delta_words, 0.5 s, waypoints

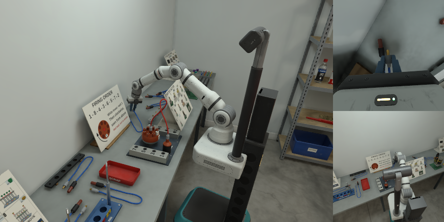R -216 845 1656, -20 97 10, 89 14 44, 17. Base. Camera 1716, 3 45 89, 100 -6 0

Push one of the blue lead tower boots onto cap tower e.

R right 43 up 63 near 126 tipnear 35 cw 13 tipright 4 close 17
